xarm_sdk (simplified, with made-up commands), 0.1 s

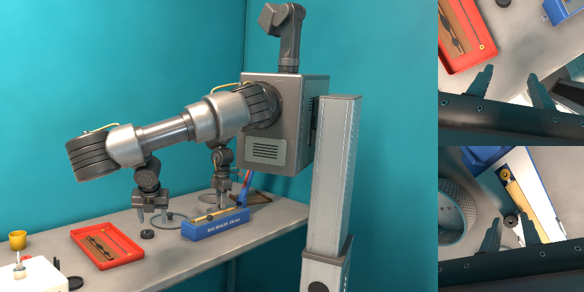R 384 -270 87, 0 -1 -100, -79 61 0, 32. L 414 178 169, 20 -39 -90, -89 -46 1, 59. Base. Camera -288 1141 656, 43 -88 -20, -89 -45 4
right.set_servo_cartesian([384.3, -270.2, 87.5, -179.8, -0.4, -127.9])
right.set_gripper_position(249)
left.set_servo_cartesian([413.9, 177.5, 168.6, 179.6, -26.1, -62.4])
left.set_gripper_position(459)
base.move(0.0, 0.0, 0.0)

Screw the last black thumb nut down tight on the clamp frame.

right.set_servo_cartesian([384.4, -270.2, 87.4, -179.8, -0.4, -95.9])
left.set_servo_cartesian([413.8, 177.5, 168.9, 179.6, -26.2, -62.4])
